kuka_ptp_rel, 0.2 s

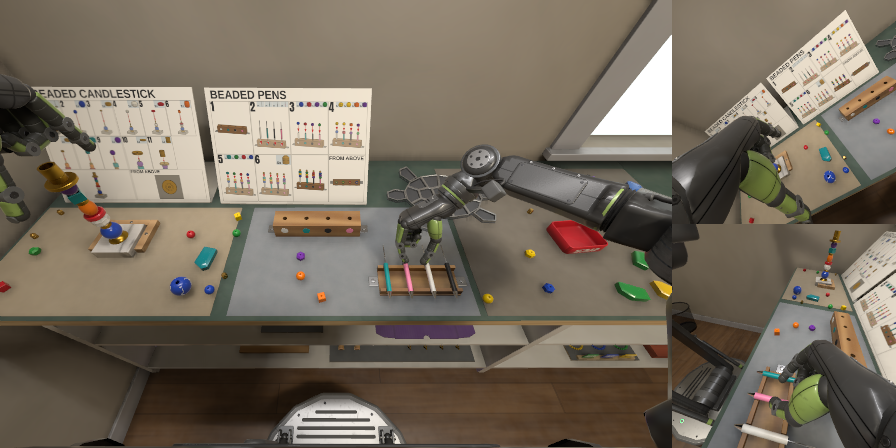R joints 78 46 -93 82 131 -75 -49, 410 -162 81, -50 5 -86, 9 100 0, 12, tips 15 26 124, 16 63 125, 6 43 74, -10 40 66, -21 39 59. L joints 15 107 24 128 103 -81 44, 340 319 367, 0 0 -100, -100 0 0, 72, tips 15 12 123, 16 -105 124, 6 -44 75, -10 -40 67, -21 -39 60. Torso joints 403. Base. Head 0 50. Camera 99 1 565, 64 0 -77, 0 -100 0

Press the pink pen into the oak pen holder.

R: PTP_REL {A1 -1.34, A2 -0.69, A3 -0.83, A4 -1.09, A5 -0.19, A6 1.21, A7 -1.56}
R: GRIP(10.2)
R: SET_thumb({thumb_x 0.1, thumb_y 1.1, thumb_z -0.5})
R: SET_index({index_x 0.5, index_y -0.4, index_z -1.0})
R: SET_middle({middle_x 0.0, middle_y -0.9, middle_z 0.4})
R: SET_ring({ring_x 0.1, ring_y -0.1, ring_z 0.9})
L: GRIP(72.0)
